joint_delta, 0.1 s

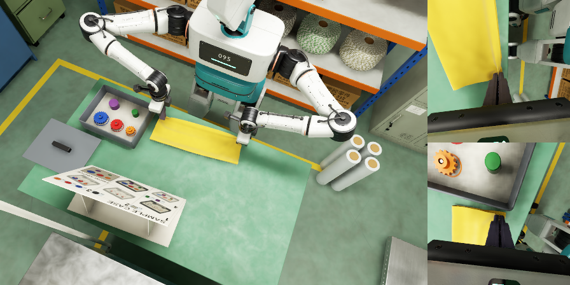R joints 99 54 -110 135 -95 77 -17, 315 -194 24, 0 1 -100, -99 -13 0, 2. L joints 106 46 -119 135 95 -71 1, 270 171 23, -14 0 -99, -98 -13 14, 2. Torso joints 302. Base. Camera 858 182 1171, -41 -9 -91, -39 92 8

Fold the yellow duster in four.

R497499498501495499503520 L497496498498499499502520 B500500500
